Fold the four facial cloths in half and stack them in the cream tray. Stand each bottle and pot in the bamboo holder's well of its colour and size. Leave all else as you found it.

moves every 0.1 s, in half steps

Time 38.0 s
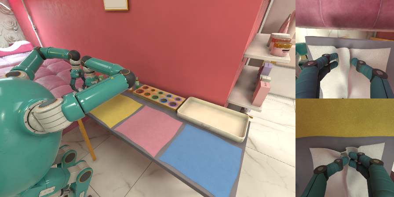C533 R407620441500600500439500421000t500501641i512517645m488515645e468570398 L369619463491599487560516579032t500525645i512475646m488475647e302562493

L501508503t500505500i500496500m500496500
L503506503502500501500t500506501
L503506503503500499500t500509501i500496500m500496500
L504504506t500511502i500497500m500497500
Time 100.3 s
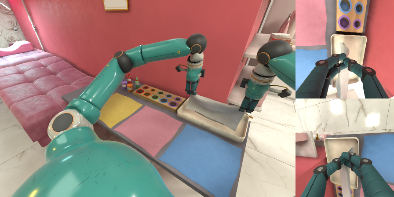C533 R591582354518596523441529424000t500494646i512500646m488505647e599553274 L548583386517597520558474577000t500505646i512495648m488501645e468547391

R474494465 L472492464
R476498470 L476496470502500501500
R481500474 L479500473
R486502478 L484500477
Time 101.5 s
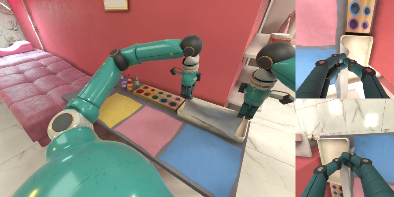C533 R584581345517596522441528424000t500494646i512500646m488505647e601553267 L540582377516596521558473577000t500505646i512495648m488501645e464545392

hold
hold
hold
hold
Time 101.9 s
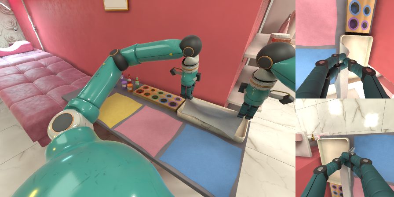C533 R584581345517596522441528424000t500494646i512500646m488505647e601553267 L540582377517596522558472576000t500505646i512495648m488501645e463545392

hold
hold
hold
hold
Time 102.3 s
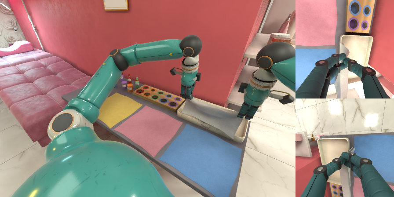C533 R584581345517596522441528424000t500494646i512500646m488505647e601553267 L540582377517596522558472576000t500505646i512495648m488501645e463545392

hold
hold
hold
hold
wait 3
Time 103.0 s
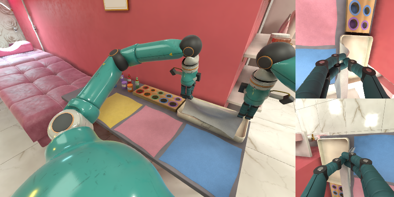C533 R584581345517596522441528424000t500494646i512500646m488505647e601553267 L540582377517596522558472576000t500505646i512495648m488501645e463545392

hold
hold
hold
hold
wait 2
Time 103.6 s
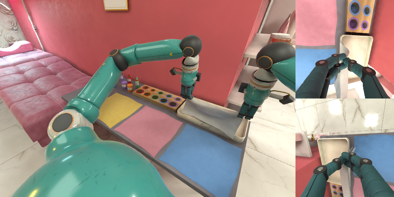C533 R584581345517596522441528424000t500494646i512500646m488505647e601553267 L540582377517596522558472576000t500505646i512495648m488501645e463545392

hold
hold
hold
hold
hold
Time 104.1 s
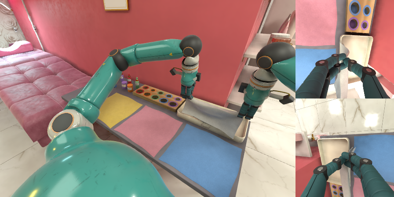C533 R584581345517596522441528424000t500494646i512500646m488505647e601553267 L540582377517596522558472576000t500505646i512495648m488501645e463545392

hold
hold
hold
hold
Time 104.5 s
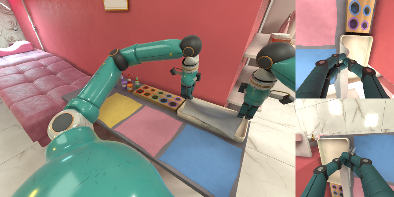C533 R584581345517596522441528424000t500494646i512500646m488505647e601553267 L540582377517596522558472576000t500505646i512495648m488501645e463545392

hold
hold
hold
hold
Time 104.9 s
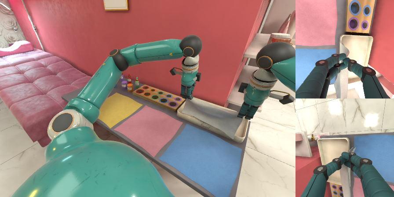C533 R584581345517596522441528424000t500494646i512500646m488505647e601553267 L540582377517596522558472576000t500505646i512495648m488501645e463545392

hold
hold
hold
hold
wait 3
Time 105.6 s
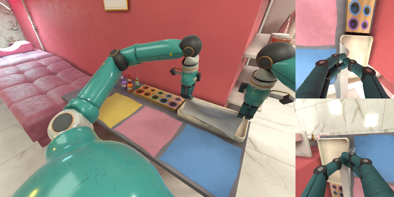C533 R584581345517596522441528424000t500494646i512500646m488505647e601553267 L540582377517596522558472576000t500505646i512495648m488501645e463545392

hold
hold
hold
hold
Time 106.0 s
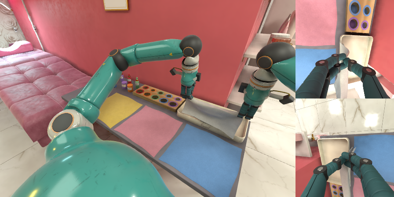C533 R584581345517596522441528424000t500494646i512500646m488505647e601553267 L540582377517596522558472576000t500505646i512495648m488501645e463545392

hold
hold
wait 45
R497498497 L497498497
R494496493 L492494494
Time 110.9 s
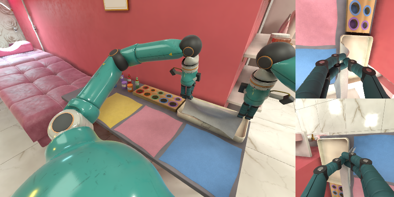C533 R584581344517596522441528424000t500494646i512500646m488505647e601553267 L540582376517596522558472576000t500505646i512495648m488501645e463545392

R489492491 L489492491
R487492490 L487492490
R488494488 L486496487
R488498488 L486498487
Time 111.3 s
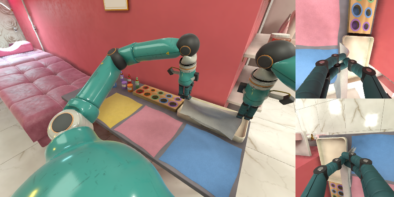C533 R581580342517596522441528424000t500494646i512500646m488505647e600552266 L537581374517596522558472576000t500505646i512495648m488501645e462544392

R490504489 L489502491
R492508492 L492508494
R497514497 L495514496
R500516500 L500518500
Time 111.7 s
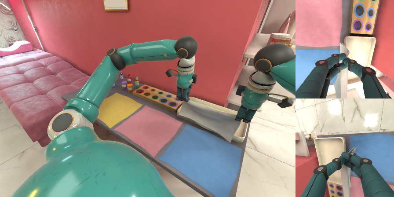C533 R580582341517596522441528424000t500494646i512500646m488505647e601553265 L535583373517596522558472576000t500505646i512495648m488501645e461544393

R502518505 L505518504
R507518510e501500498 L507518510
R512518516501500498500 L511518516
R515516520 L515518520
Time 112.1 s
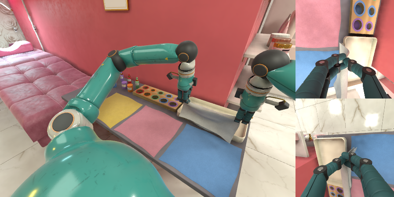C533 R582586343518596523441529424000t500494646i512500646m488505647e601553265 L537587375517596522558472576000t500505646i512495648m488501645e461546394

R516520523 L518518523503500499500
R520518524502500501500 L519516526
R520516524 L519518526
R518518523 L517520525
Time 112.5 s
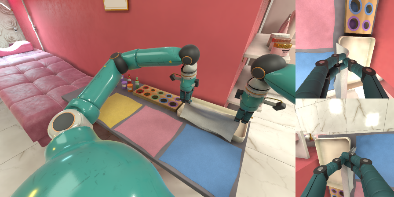C533 R586590348518596523441529425000t500494646i512500646m488505647e601556268 L541591381517596522558472576000t500505646i512495648m488501645e463549394

R519520526 L517520525
R517520525 L517520525
R518522523 L520522524
R518522523 L520522524
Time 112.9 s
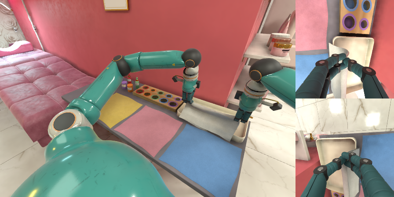C533 R590594354518596523441529425000t500494646i512500646m488505647e601558271 L546595386517596522558472576000t500505646i512495648m488501645e465552395

R519524526503500499500 L518522523503500499500
R519524526 L517524525
R518524523 L517524525
R517522525 L517524525
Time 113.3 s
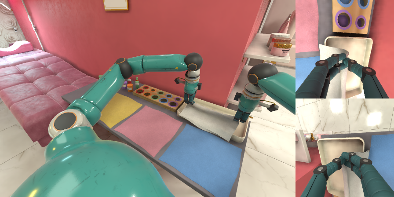C533 R594599359518595524441530425000t500494646i512500646m488505647e601561274 L549600391518596523558471576000t500505646i512495648m488501645e467555395

R518524523 L518524523
R518524523 L517524525
R517524525 L520524524501500498500
R519524526501500498500e496504514 L520524524
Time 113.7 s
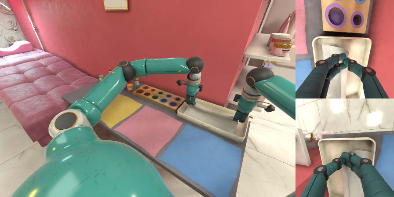C533 R598605364518595524441530425000t500494646i512500646m488505647e601564278 L554605397518596523558470576000t500505646i512495648m488501645e469559395

R520524524 L517524525
R518522523 L517524525
R518524523 L518524523
R518524523 L518524523
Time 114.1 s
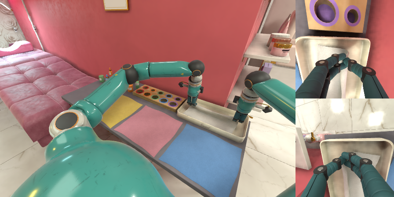C533 R602609369519595524441531425000t500494646i512500646m488505647e600565282 L557610401518596523558470576000t500505646i512495648m488501645e472562394

R516522523 L515522524503500499500
R516520523503500499500 L516520523
R516520523 L517518521
R515516520 L515516520
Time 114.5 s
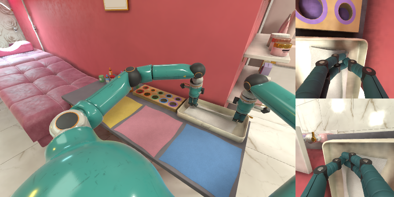C533 R606614374519595525442531425000t500494646i512500646m488505647e599568285 L561615407519595524558470576000t500505646i512495648m488501645e475565393

R513514519 L513514519
R514510517 L512510518
R511508516 L511508516
R510506513 L510506513
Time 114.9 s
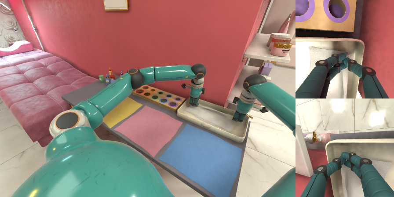C533 R608616378519595525442531425000t500494646i512500646m488505647e598570289 L564617410519595524558469575000t500505646i512495648m488501645e478567391

R509504510 L509504510
R505502509 L506504507
L503504503
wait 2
R502498501i500495497m500491496 L500500500t500489495
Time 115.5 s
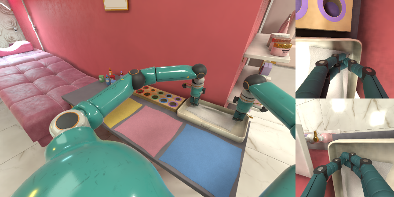C533 R609617379519595525442532425000t500494646i512500646m488505647e597570290 L565617411519595524558469575000t500505645i512495648m488501645e480567390

R502496501t500504497i500500498m500496497 L499498502t500495496i500505496m500499499
R500496500t500493499i500511500m500507499 L499496502t500507499i500494499m500488501
R500496500t500486500i500516501m500513500 L500496500t500514500i500487499m500484501
R500494500t500485500i500516501m500514500 L502494501t500516501i500486500m500482502
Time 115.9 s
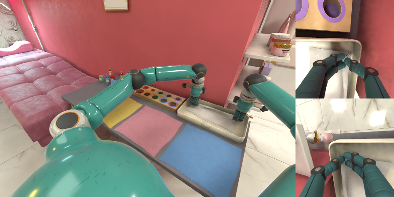C533 R609616379519595525442532425000t500491645i512505646m488508646e597570290 L565617412519595524558469575000t500508644i512493646m488496645e479567390

R500494500t500491500 L502494501
R500494500t500497500m500504500 L501494498t500504500i500496500
R500494500 L501492498
R498486499499500502500i500501500 L498484499
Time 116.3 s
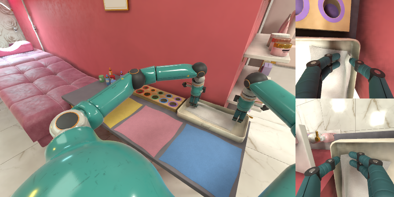C533 R609614379519595525442532425022t500480645i512518646m488519647e597569290 L565615411519595524558469575022t500521645i512481646m488481646e480566390

R499476497 L498476499497500501500
R496462494497500503500 L496464494497500503500
R491454490495500502500t500496500i500505500m500504500 L492454488496500505500t500505500i500495500m500495500
R480450480495500502500t500492500i500508500m500508500 L483450479494500504500t500508500i500492500m500492500
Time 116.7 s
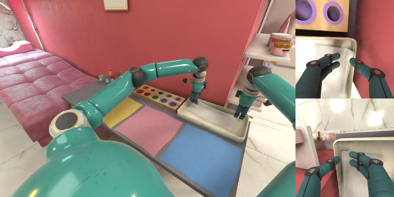C533 R609608378518596523441529425022t500480645i512519646m488519647e596566291 L564609410517596523558471576023t500521645i512481646m488481646e480563389

R473458468494500504500e502474486 L472456470494500504500
R467468461494500504500e506476476 L465468460494500504500
R460478456494500504500i500502500e510484474 L462478457494500504500t500501500e468478514
R457484455494500504500e510492472 L461484454494500504500
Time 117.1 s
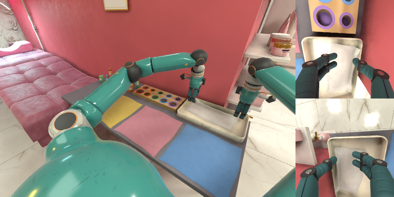C533 R601600370515597519441525423037t500472645i512526647m488527647e597561286 L557601402515597518559477577038t500528645i512474646m488473646e475558391

R459488455494500504500e509492475 L459486454494500504500
R460490456493500506500e508490473 L460488456494500504500
R465490460 L463490460496500505500
R473492468497500503500 L473492468496500505500
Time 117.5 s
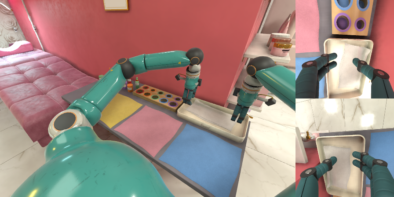C533 R592597361513598516440520423038t500472645i512527647m488527647e599559281 L548598393512598515560481578038t500528645i512473646m488473646e468555394

R481494479497500503500 L483494479
R491496490 L491498491497500501500
hold
hold
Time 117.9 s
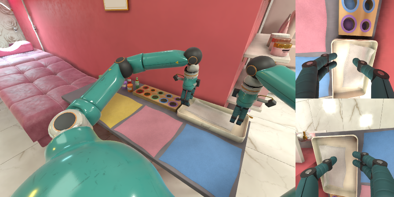C533 R590596358512598515440519422038t500472645i512527647m488527647e600559279 L545597390511598514560483578038t500528645i512473646m488473646e467554395

hold
hold
R491502500 L492500499
R482504501497500501500t500503499i500497499m500497499 L483502499499500502500t500497500i500502500m500503500
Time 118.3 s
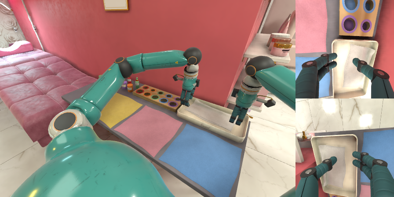C533 R588597358511598514440518422038t500472645i512527647m488527647e599559279 L544597390511599513560483578038t500528645i512473646m488473646e466554395

R474504499t500502500i500498500m500498500 L473504501497500501500t500498500m500502500
R466504498497500503500t500502500i500498500m500498500 L465506500497500501500t500496499i500503499m500503499
R457506498t500505499i500496499m500496499 L457506498497500503500t500500501i500501500m500501500
R448508499497500503500t500500501i500500501m500500501 L448506499496500505500
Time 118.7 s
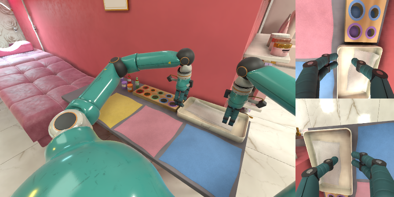C533 R580598357510599512439516422030t500476645i512523646m488523646e599559282 L536598390509599511560485578033t500526645i512476646m488476646e460555398

R440508497496500505500t500499501i500501501m500501501 L438508501496500505500t500501501i500499501m500499501
R435508498496500505500 L432510501496500505500
R434510497495500502500t500499500e487492525 L430510500494500504500
R434510497494500504500 L433510499494500504500
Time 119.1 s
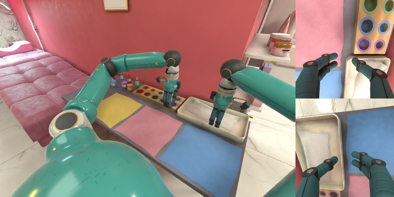C533 R568600357508599509439512422034t500474646i512525647m488525647e596559287 L523600390507599509561489579034t500526646i512475647m488475647e448556401

R434510497496500505500 L431510498494500504500
R434510497496500505500 L430510500496500505500
R434510497496500505500 L430510500496500505500
R434508497496500505500 L432508501494500504500
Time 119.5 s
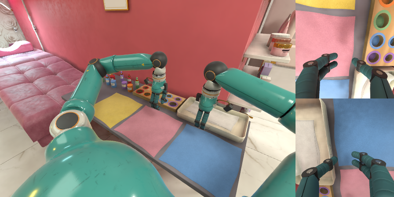C533 R552602356504600505439507421034t500474646i512525647m488525647e593559293 L506603389504600505561494579035t500526646i512475647m488474647e434558403

R432510496494500504500 L432510501494500504500
R432510496494500504500 L432510501496500505500e434500495
R434512497496500505500 L431512498496500505500e436498491
R435514498496500505500 L431514498494500504500e435502489
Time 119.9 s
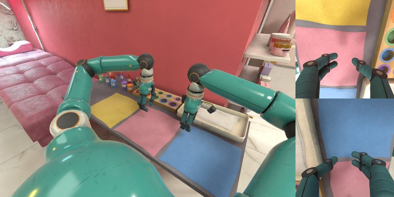C533 R539604355502600502438503421034t500474646i512525647m488525647e588559301 L493605389502600502561497579035t500526646i512475647m488474647e420558402

R437522498496500505500 L435520499493500506500e438504488
R440528497494500504500 L438526501496500505500
R449532497 L445532500496500505500
R455532498497500503500 L454534499
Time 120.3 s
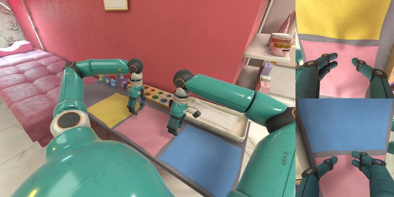C533 R524611355499600498438498421034t500474646i512525647m488525647e583561308 L479611389498600498561503579035t500526646i512475647m488474647e407560399

R466532498 L465532500
R474528499 L471528500
R480522500 L480522500
R487516499e496502505 L487516499
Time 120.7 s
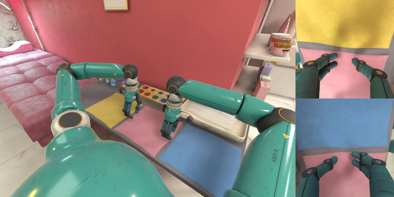C533 R519616355499600498438497421034t500474646i512525647m488525647e580564312 L473617389498600497561503579035t500526646i512475647m488474647e400561397

R496510500 L494510499
hold
R500500500 L500500500
hold
R500500500
R500502500 L500502500
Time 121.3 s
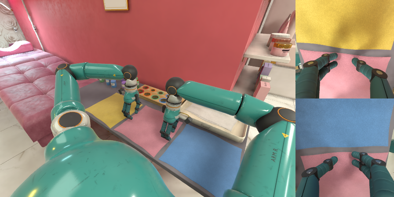C533 R519617355499600498438497421034t500474646i512525647m488525647e580564312 L473617389498600497561503579035t500526646i512475647m488474647e399561397

R499504502 L500504500
R497508501 L500506500
R497510501501498503500 L500508500497500501500
R499510502 L502508501
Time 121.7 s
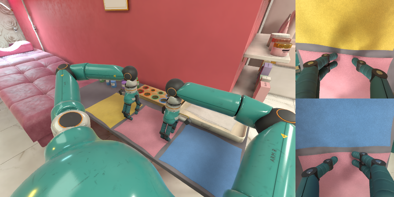C533 R518619355498600498439497421034t500474646i512525647m488525647e580565312 L473619389498600496561504579035t500526646i512475647m488474647e399561397

R499508502 L502508501
R497506501 L500506500
R497504501 L500506500
hold
Lt500501500
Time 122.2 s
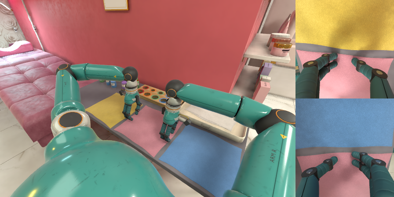C533 R518619355498600498439497421034t500474645i512525647m488525647e580566312 L473620389498600497561504579034t500526646i512475647m488474647e399562397

hold
Lt500501500
Rt500504500i500495499m500495499 L499504497t500496500i500505500m500505500
R498504499499500502500t500505500i500494499m500494499 L497504497i500506500m500506500
R497504497497500503500i500494500m500494500 L495504496i500506500m500506500
R496504494t500501500i500495500m500495500 L494504493t500500499i500506500m500506500
